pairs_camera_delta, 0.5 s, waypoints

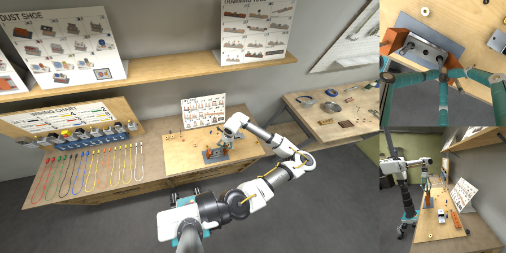R 260 148 958, 10 50 86, 98 -22 2, 13, tips 0 -12 198, 12 8 198, -10 7 199. Base. Camera 1085, -1 -54 -84

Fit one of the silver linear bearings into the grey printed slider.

position x=+1 y=+26 z=+41 rotation rx=+0.1 ry=-0.1 rz=+0.1 grip=-13 thumb thumb_x=+1 thumb_y=+9 thumb_z=-3 index index_x=-19 index_y=-10 index_z=-8 middle middle_x=+15 middle_y=-6 middle_z=-5 | base forward=+0 left=+0 turn_left=+0.0
